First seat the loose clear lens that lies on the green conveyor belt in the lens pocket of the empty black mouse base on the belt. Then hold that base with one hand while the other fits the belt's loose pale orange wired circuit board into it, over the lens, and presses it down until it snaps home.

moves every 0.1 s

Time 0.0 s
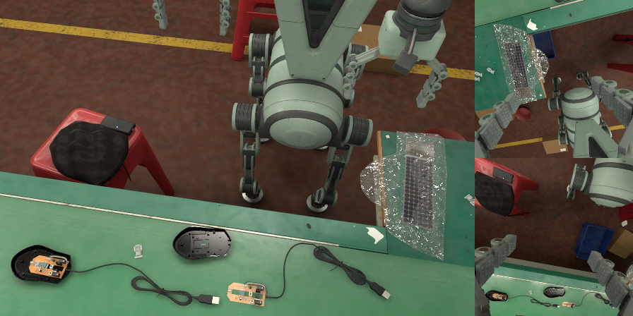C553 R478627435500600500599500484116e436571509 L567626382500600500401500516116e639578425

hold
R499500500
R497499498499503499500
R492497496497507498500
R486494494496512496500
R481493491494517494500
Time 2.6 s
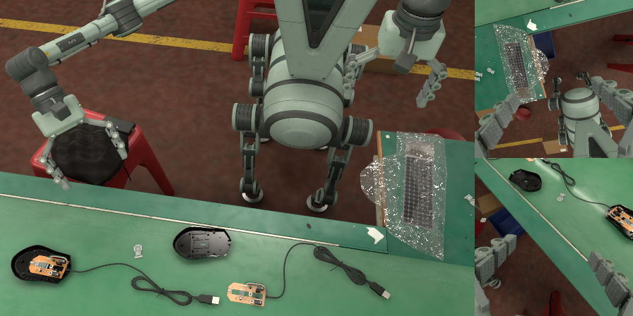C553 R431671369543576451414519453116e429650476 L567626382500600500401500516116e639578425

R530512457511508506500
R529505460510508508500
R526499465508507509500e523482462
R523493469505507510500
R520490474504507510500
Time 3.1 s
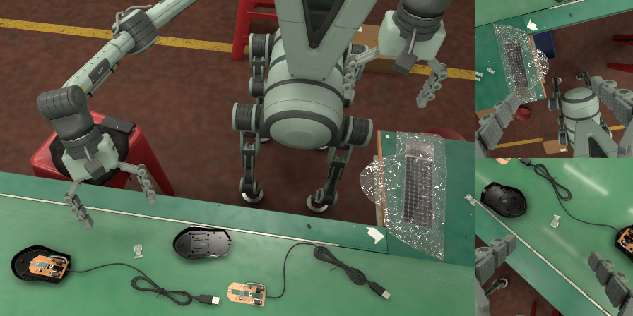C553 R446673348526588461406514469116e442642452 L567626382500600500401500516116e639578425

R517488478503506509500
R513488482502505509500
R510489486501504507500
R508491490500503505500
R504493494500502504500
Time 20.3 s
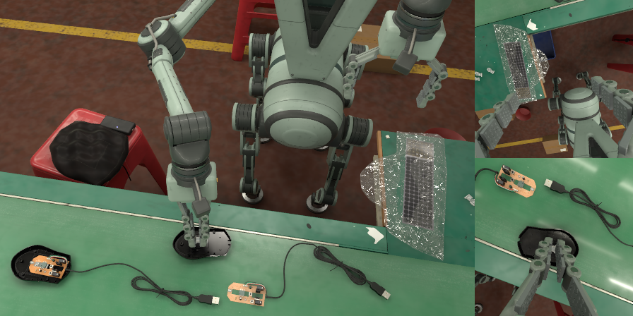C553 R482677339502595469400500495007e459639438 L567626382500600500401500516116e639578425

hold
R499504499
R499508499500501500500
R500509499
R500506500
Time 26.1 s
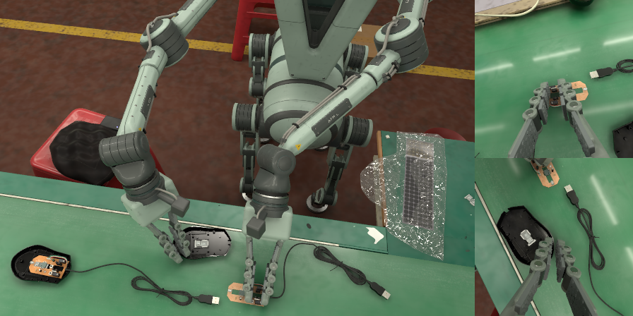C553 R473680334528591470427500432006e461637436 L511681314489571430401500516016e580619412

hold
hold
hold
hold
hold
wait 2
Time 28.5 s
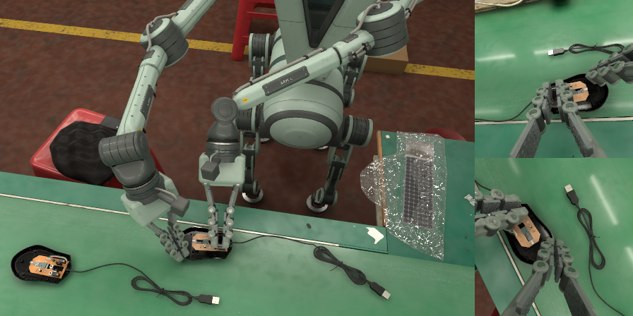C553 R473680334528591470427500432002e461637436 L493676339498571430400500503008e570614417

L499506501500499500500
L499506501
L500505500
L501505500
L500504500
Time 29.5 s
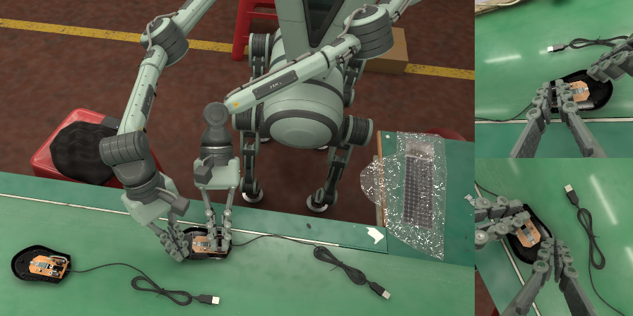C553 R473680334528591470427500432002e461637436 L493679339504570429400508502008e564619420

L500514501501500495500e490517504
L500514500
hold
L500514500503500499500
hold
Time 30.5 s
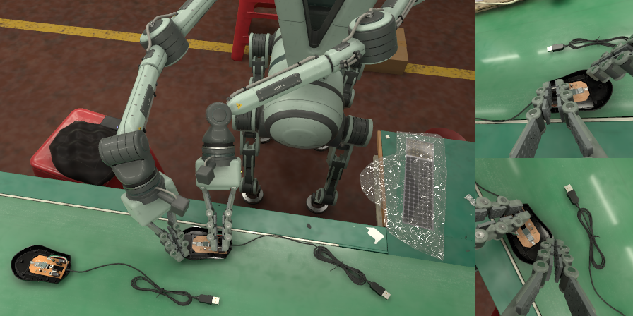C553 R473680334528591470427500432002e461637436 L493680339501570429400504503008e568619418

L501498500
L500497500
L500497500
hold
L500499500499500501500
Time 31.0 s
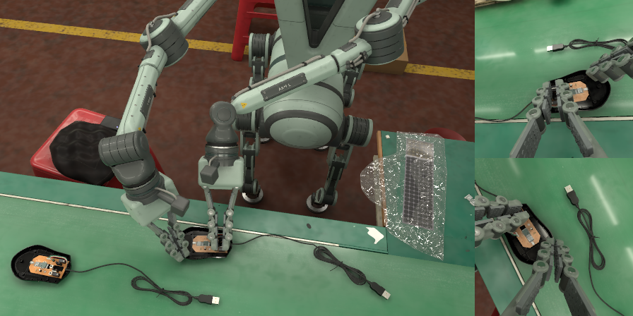C553 R473680334528591470427500432002e461637436 L493679339499572430400500503008e570618417

L500499500
hold
hold
L500500499
R499502500500500501510 L500502499500500500510
R500502500500500501503 L500502500500500500508
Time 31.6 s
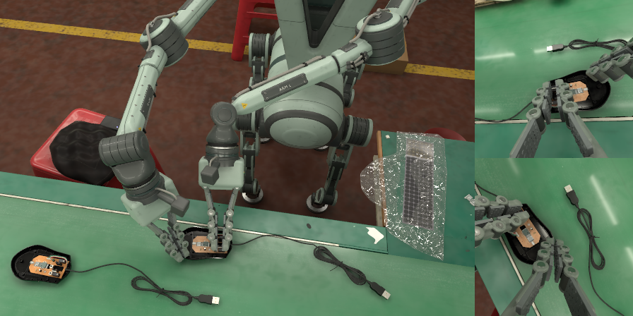C553 R473680334528591470427500432002e461637436 L493679339498571430400500503008e570618416

hold
hold
R500499500 L500499500
R500491500 L500492500
R499480501500500500532 L500482502500500500524
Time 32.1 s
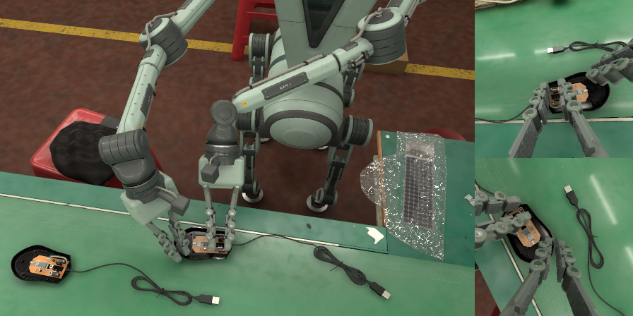C553 R473678334528591470427500432008e461637436 L493677339498571430400500503016e571618416

R496467504 L500471511e505480499
R493458507 L500464519e508471500
R491455510 L501462523e510469501
R491458510 L501465524
R492468508 L500474520
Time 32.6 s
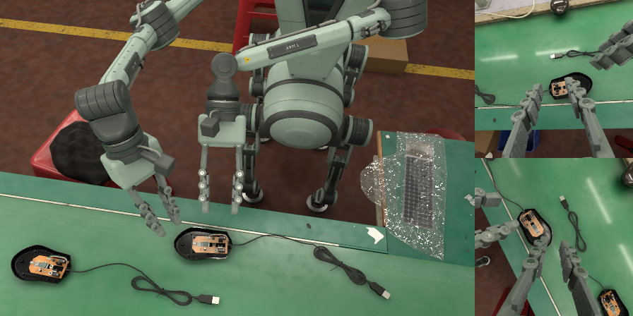C553 R469656338527591470427499432028e457627437 L494658350498571429400500503040e576604416

R495479505 L500483513
R498491502 L500492506
hold
hold
R500500500
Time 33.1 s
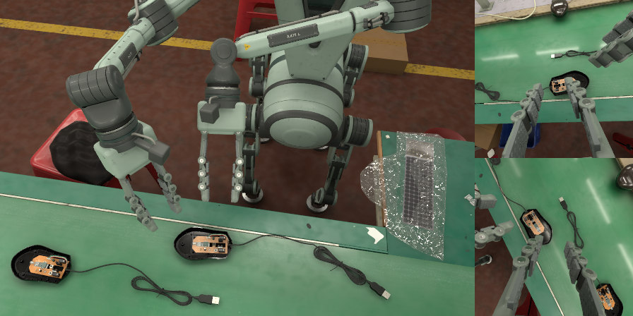C553 R468652339528591470427500432040e457624438 L494655352498571430400500503040e576601417

hold
hold
hold
hold
hold
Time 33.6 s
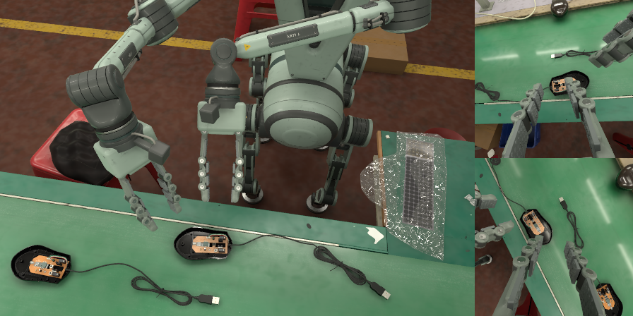C553 R468652339528591470427500432040e457624438 L494655352498571430400500503040e576601417

done
